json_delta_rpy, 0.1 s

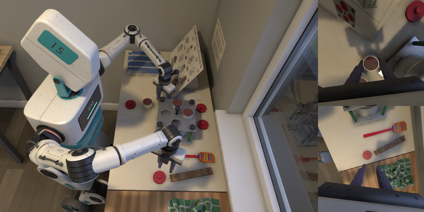R 520 -121 193, 0 0 -100, 98 -17 0, 40. L 395 356 40, 0 0 -100, 86 -50 0, 56. Base. Camera 558 -571 1172, -12 61 -78, 97 25 5

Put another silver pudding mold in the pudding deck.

{"left": {"position": {"x": -0.1, "y": 0.0, "z": 15.5}, "grip": 0.36}}
